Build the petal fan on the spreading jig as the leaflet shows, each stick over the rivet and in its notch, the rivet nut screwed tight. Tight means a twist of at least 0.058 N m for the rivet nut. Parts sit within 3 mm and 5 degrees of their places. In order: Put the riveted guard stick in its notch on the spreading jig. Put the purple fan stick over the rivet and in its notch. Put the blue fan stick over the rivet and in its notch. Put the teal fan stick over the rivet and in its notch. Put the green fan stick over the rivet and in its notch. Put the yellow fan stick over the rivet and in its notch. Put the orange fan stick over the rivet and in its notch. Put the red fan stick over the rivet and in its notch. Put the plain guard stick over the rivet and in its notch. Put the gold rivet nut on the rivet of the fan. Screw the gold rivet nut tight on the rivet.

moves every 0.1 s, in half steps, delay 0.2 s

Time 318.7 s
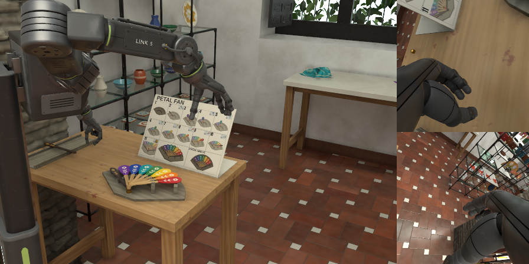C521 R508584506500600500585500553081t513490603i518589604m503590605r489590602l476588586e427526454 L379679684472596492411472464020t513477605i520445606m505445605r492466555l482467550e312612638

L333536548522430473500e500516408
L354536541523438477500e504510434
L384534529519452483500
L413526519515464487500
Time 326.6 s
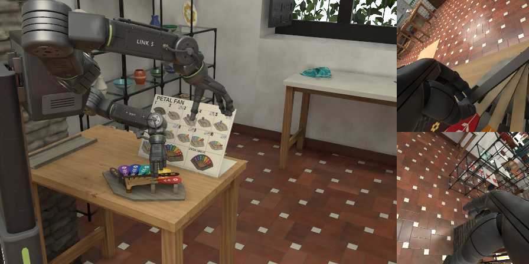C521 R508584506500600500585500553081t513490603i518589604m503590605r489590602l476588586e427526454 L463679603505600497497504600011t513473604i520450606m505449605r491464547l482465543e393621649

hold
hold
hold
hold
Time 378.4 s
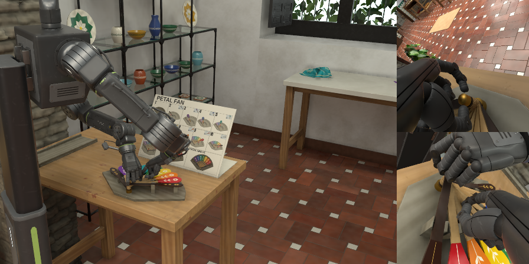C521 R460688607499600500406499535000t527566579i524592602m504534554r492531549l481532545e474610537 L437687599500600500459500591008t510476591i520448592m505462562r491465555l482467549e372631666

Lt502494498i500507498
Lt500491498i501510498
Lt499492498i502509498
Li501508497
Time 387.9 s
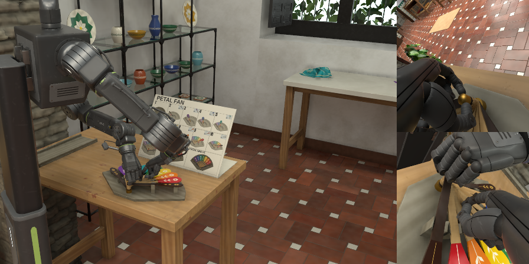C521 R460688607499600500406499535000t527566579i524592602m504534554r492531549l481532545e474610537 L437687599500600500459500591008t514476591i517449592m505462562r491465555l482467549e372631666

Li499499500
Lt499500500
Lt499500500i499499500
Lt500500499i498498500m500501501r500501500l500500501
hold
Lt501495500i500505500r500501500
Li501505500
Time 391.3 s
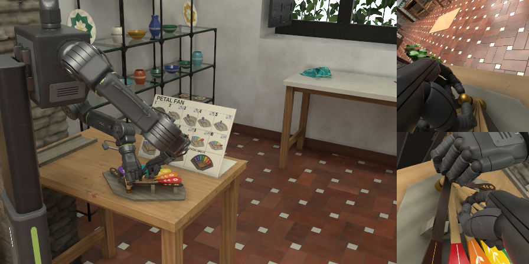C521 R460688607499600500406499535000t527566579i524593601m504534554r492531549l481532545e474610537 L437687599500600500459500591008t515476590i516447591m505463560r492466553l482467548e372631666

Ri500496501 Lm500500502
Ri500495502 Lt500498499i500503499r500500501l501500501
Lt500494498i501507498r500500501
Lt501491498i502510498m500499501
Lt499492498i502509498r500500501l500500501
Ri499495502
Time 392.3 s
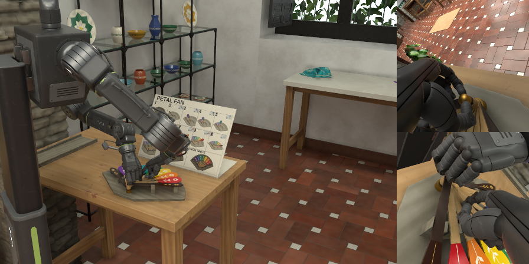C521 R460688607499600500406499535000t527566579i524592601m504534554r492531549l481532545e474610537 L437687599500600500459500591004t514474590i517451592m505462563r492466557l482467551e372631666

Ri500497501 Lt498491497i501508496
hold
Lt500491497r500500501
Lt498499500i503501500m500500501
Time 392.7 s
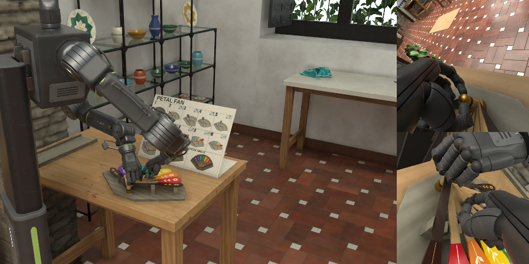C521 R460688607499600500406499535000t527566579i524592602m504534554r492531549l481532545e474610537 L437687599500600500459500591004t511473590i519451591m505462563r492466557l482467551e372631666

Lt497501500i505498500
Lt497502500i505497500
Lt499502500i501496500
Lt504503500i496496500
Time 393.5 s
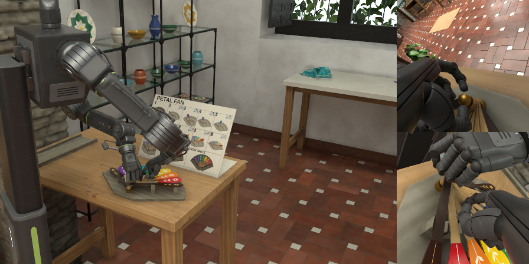C521 R460688607499600500406499535000t527566579i524592602m504534554r492531549l481532545e474610537 L437687599500600500459500591009t510476590i520447591m505462564r492466558l482467551e372631666

Lt501492498i501509498
Lt500491497i501509497
Lt499493497i501507497
Lt498493498
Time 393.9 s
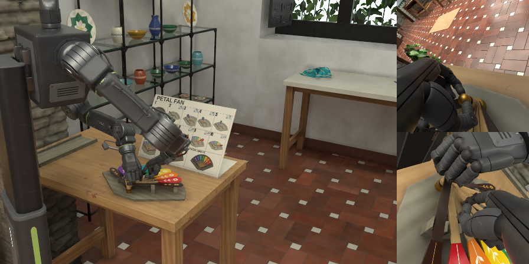C521 R460688607499600500406499535000t527566579i524592602m504534554r492531549l481532545e474610537 L437687599500600500459500591005t516474590i516451591m505462564r492466558l482467551e372631666

Lt498493497
Lt498492497i502508496
Lt498492497
Lt498491497i502508497
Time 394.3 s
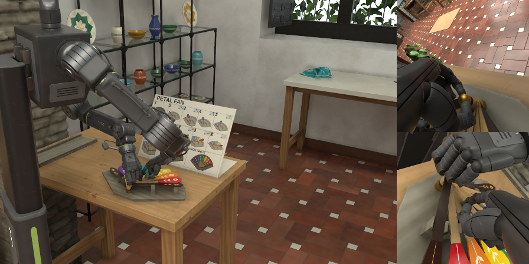C521 R460688607499600500406499535000t527566579i524592602m504534554r492531549l481532545e474610537 L437687599500600500459500591004t514474590i516451591m505462564r492466558l482467551e372631666

Lt499491497
Lt500491497i500508497
hold
Lt497501500i502499500
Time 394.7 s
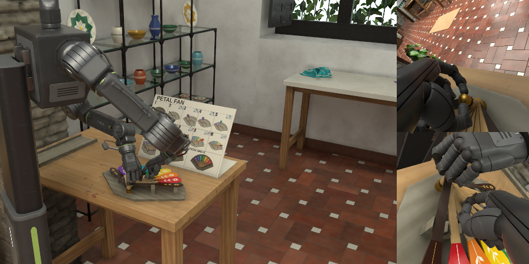C521 R460688607499600500406499535000t527566579i524592602m504534554r492531549l481532545e474610537 L437687599500600500459500591003t510473591i520452592m505462564r492466558l482467551e372631666

Lt496503500i503496500
Lt498503500i502495500
Lt502503500i498495500
Lt507503500i494496500
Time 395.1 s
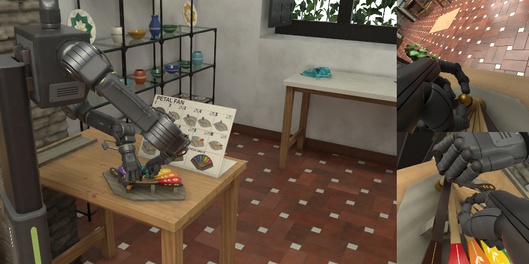C521 R460688607499600500406499535000t527566579i524592602m504534554r492531549l481532545e474610537 L437687599500600500459500591003t506473591i523452591m505462564r492466558l482467551e372631666

Ri500497501 Lt510502500i492497500
Li494500499
Lt504497499i497504499
Lt501493498i500508498
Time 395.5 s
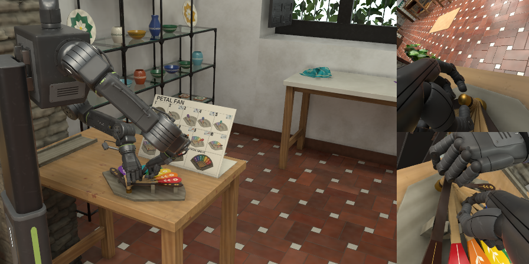C521 R460688607499600500406499535000t527566579i524592602m504534554r492531549l481532545e474610537 L437687599500600500459500591010t512477591i518446592m505462564r492466558l482467551e372631666

Lt500491497i501510497
Lt498492498
hold
Lt498493497i502507497
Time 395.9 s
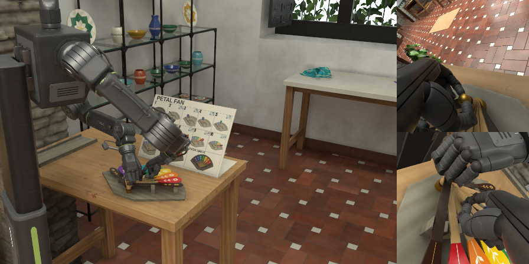C521 R460688607499600500406499535000t527566579i524592602m504534554r492531549l481532545e474610537 L437687599500600500459500591005t515474590i515451591m505462564r492466558l482467551e372631666

Lt498493497
Lt498492497i502508497
Li502508497
Ri500496501 Lt499491497
Li501508496
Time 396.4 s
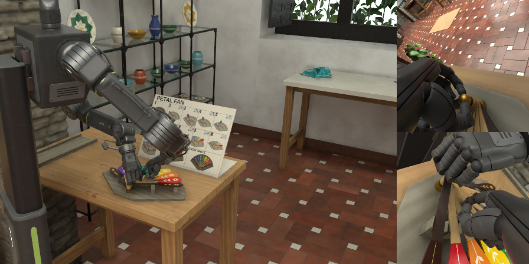C521 R460688607499600500406499535000t527566579i524592602m504534554r492531549l481532545e474610537 L437687599500600500459500591004t512474591i517451591m505462564r492466558l482467551e372631666

Lt500491497
Lt498500499i502500500
Lt497502499i503497500
Lt497503499i503496500
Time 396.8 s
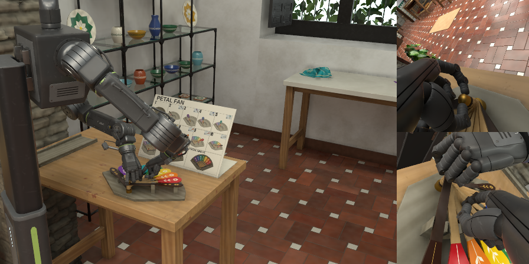C521 R460688607499600500406499535000t527566579i524592602m504534554r492531549l481532545e474610537 L437687599500600500459500591001t508472591i522453591m505462564r492466558l482467551e372631666

Ri499496501 Lt500503500i500496500
Lt505503500i495496500
Lt509503500i492496500
Lt509502500i492497500
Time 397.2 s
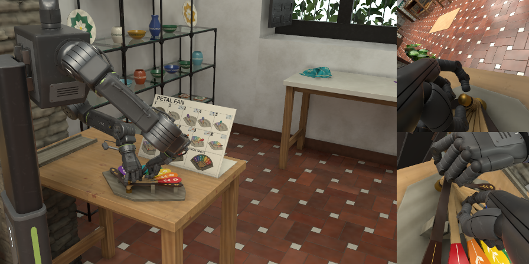C521 R460688607499600500406499535000t527566579i524592602m504534554r492531549l481532545e474610537 L437687599500600500459500591006t505475590i524450591m505462564r492466558l482467551e372631666

Lt506499500i496501500
Lt502495499i499507499
Lt500491498i501510498
Ri500496502 Lt498492498i501509497
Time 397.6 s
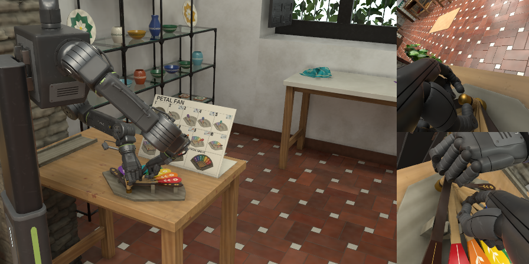C521 R460688607499600500406499535000t527566579i524592601m504534554r492531549l481532545e474610537 L437687599500600500459500591010t515477590i515446591m505462564r492466558l482467551e372631666

Li501507497
hold
Lt498493497i502507497
Lt498492497
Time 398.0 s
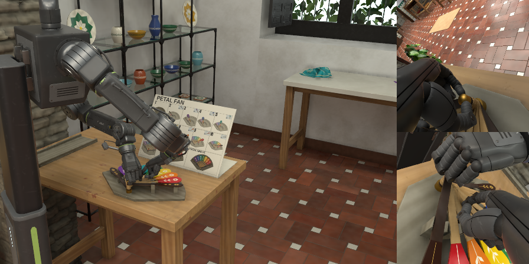C521 R460688607499600500406499535000t527566579i524592602m504534554r492531549l481532545e474610537 L437687599500600500459500591005t515474590i515451591m505462564r492466558l482467551e372631666

Lt498492497i503508497
Ri499496502 Lt499491497
Lt499491497
Lt500491497i499508497
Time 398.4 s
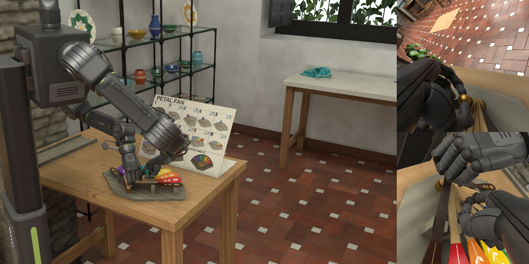C521 R460688607499600500406499535000t527566579i524592602m504534554r492531549l481532545e474610537 L437687599500600500459500591004t511473590i518451591m505462564r492466558l482467551e372631666

Ri499497501 Lt498499500i502501500
Ri499496501 L498500500t497502500i503498500
Li503496500
Lt499502500i501496500
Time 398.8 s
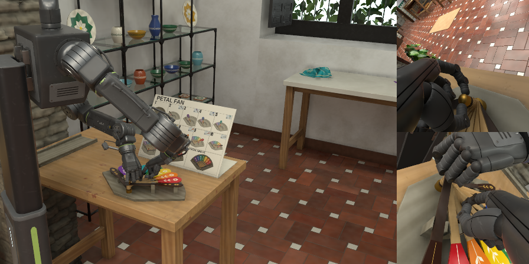C521 R460688607499600500406499535000t527566579i524592602m504534554r492531549l481532545e474610537 L437687599500600500459500591001t507472591i522453592m505462564r492466558l482467551e372631666

Ri500496501 Lt503503500i497496500
Lt507503500i493496500
Lt510503500i492497500
Lt507500499i494500499
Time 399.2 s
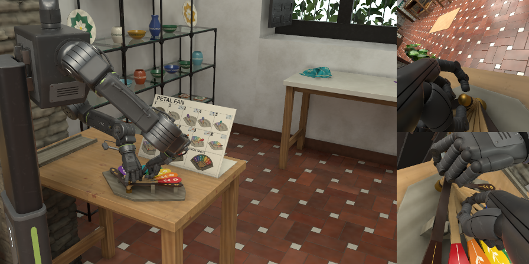C521 R460688607499600500406499535000t527566579i524592602m504534554r492531549l481532545e474610537 L437687599500600500459500591006t506475591i523449592m505462564r492466558l482467551e372631666

Lt504497499i498504499
Lt501493498i501509498
Lt500491498i501510498
Lt498493498i501508498
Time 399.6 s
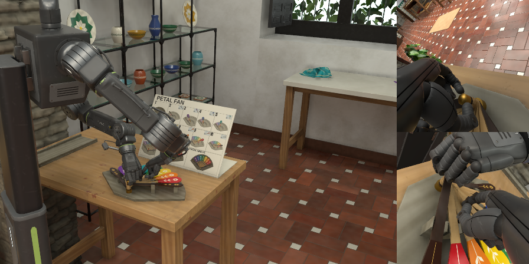C521 R460688607499600500406499535000t527566579i524592602m504534554r492531549l481532545e474610537 L437687599500600500459500591008t516476590i515447591m505462564r492466558l482467551e372631666

Li501507497
Lt498492497i502507496
Lt498492496
Lt498492496
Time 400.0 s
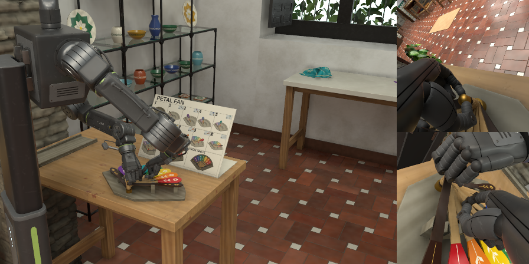C521 R460688607499600500406499535000t527566579i524592602m504534554r492531549l481532545e474610537 L437687599500600500459500591005t515474591i515451592m505462564r492466558l482467551e372631666

Ri499497502 Lt498491497i502508497
hold
Lt499491497i501508497
Ri500498501
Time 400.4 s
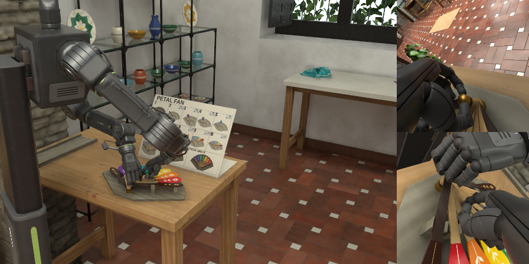C521 R460688607499600500406499535000t527566579i524592602m504534554r492531549l481532545e474610537 L437687599500600500459500591004t511473590i518451591m505462564r492466558l482467551e372631666

Lt498500500i503499500
Lt496502500i504497500
Ri500497501 Lt497503499i503496500
Lt501503499i499496500
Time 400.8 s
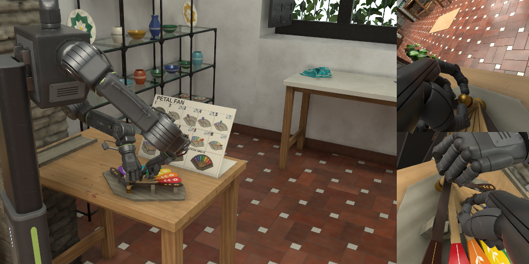C521 R460688607499600500406499535000t527566579i524593602m504534554r492531549l481532545e474610537 L437687599500600500459500591002t508472591i521453591m505462564r492466558l482467551e372631666

Lt506503500i494496500
Lt509502500i492496500
Ri499498501 Lt508501500i493499500
Ri499498500 Lt505498499i497502499
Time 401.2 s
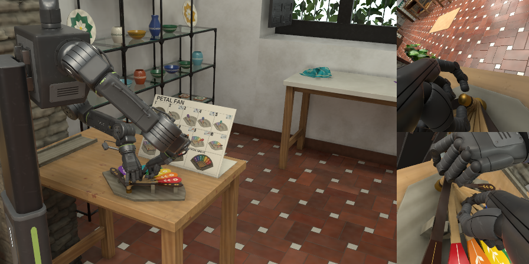C521 R460688607499600500406499535000t527566579i524593602m504534554r492531549l481532545e474610537 L437687599500600500459500591008t508476590i522448592m505462564r492466558l482467551e372631666

Lt502495498i500507498
Lt500491498i501510497
Ri500496501 Lt499492498
Li501507498
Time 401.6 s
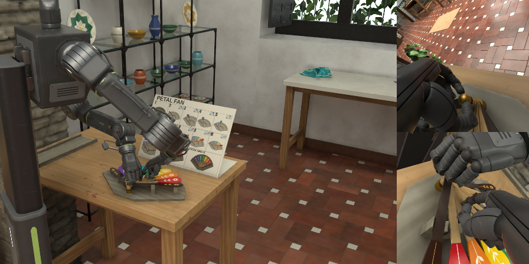C521 R460688607499600500406499535000t527566579i524593602m504534554r492531549l481532545e474610537 L437687599500600500459500591007t516475589i516449591m505462564r492466558l482467551e372631666

Lt499493497i502507497
Ri499495501 Lt498492497
Ri499495502 Lt498492497i502508496
Ri499496502 Lt498492497
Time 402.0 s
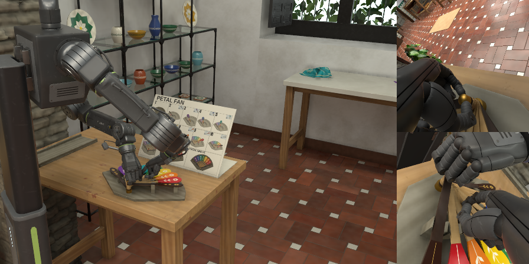C521 R460688607499600500406499535000t527566579i524593601m504534554r492531549l481532545e474610537 L437687599500600500459500591004t515474590i516451591m505462564r492466558l482467551e372631666

Lt498491497i501508497
Ri500496502
Lt500491497i500508497
Lt499499500i503500500
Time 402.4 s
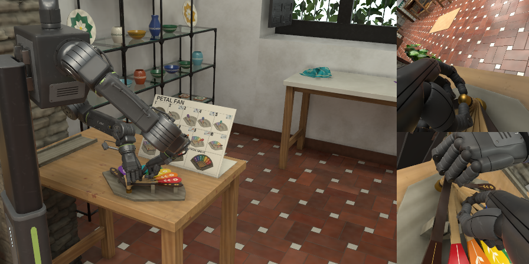C521 R460688607499600500406499535000t527566579i524592602m504534554r492531549l481532545e474610537 L437687599500600500459500591003t510473590i519452591m505462564r492466558l482467551e372631666

Lt497502500i504498500
Li503496500
Lt500502500i501496500
Ri499496501 Lt504503500i496496500
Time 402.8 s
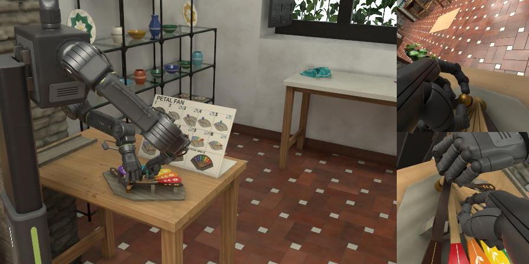C521 R460688607499600500406499535000t527566579i524592602m504534554r492531549l481532545e474610537 L437687599500600500459500591003t507473591i523452591m505462564r492466558l482467551e372631666

Lt508503500i492496500
Lt509502500i492497500
Lt506500499i495501499
Lt503496499i499506499
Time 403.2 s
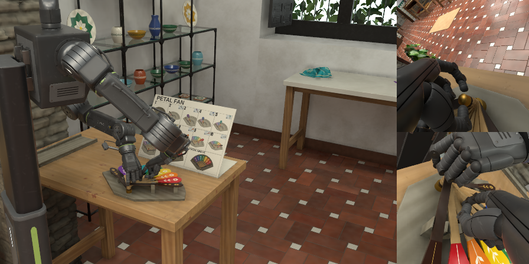C521 R460688607499600500406499535000t527566579i524592602m504534554r492531549l481532545e474610537 L437687599500600500459500591009t510476590i520447592m505462564r492466558l482467551e372631666

Lt501492498i501510498
Lt500491498i501509498
Lt498493497i501507497
hold
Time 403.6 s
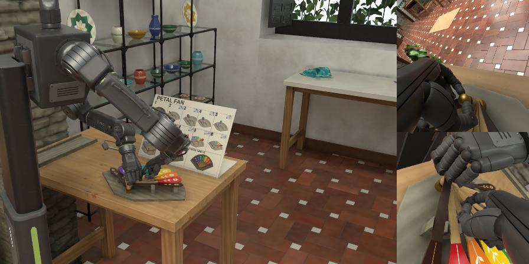C521 R460688607499600500406499535000t527566579i524592602m504534554r492531549l481532545e474610537 L437687599500600500459500591005t516474590i516451591m505462564r492466558l482467551e372631666

Ri500496501 Lt498493497i502507496
Lt498492497
Lt498492497i502508496
Ri500495502 Lt498491497i502508497
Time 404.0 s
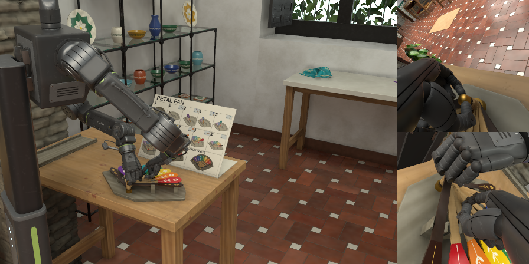C521 R460688607499600500406499535000t527566579i524592602m504534554r492531549l481532545e474610537 L437687599500600500459500591005t514474590i516451591m505462564r492466558l482467551e372631666

hold
Lt500491497
Lt501491497i499507497
Lt497501500i503499500
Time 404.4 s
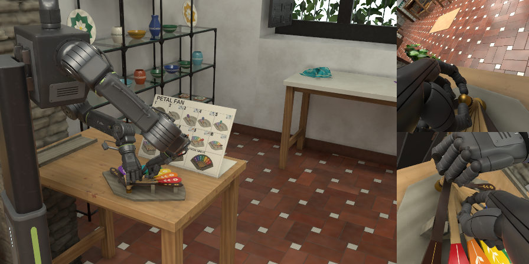C521 R460688607499600500406499535000t527566579i524592602m504534554r492531549l481532545e474610537 L437687599500600500459500591002t509473590i520453591m505462564r492466558l482467551e372631666

Lt496503500i504496500
Lt498503500i502495500
Lt502503500i498495500
Lt507503500i494496500
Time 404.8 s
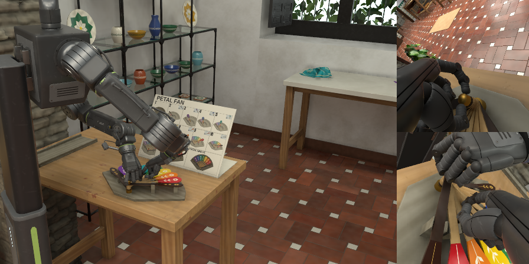C521 R460688607499600500406499535000t527566579i524592602m504534554r492531549l481532545e474610538 L437687599500600500459500591003t506473590i523452591m505462564r492466558l482467551e372631666

Ri499496502 Lt510502500i492497500
Li494500500
Lt504497499i497504499
Lt501494498i500508498
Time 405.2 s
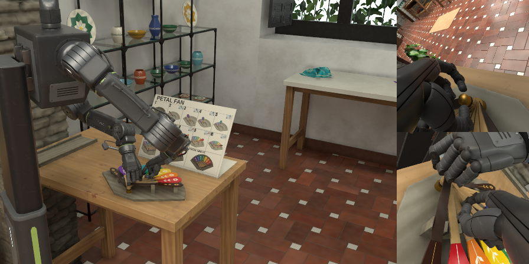C521 R460688607499600500406499535000t527566579i524592602m504534554r492531549l481532545e474610537 L437687599500600500459500591010t512476590i518446591m505462564r492466558l482467551e372631666

Ri500497501 Lt501491497i501510497
Lt499492498
Lt498493498
hold
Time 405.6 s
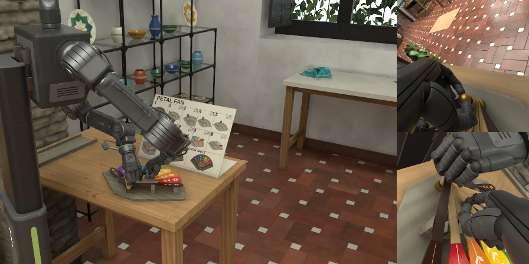C521 R460688607499600500406499535000t527566579i524592602m504534554r492531549l481532545e474610537 L437687599500600500459500591005t516474590i516451591m505462564r492466558l482467551e372631666

Ri499497500 Lt498492497i502507497
hold
Lt498491497i502508497
Ri499496501 Li502508497
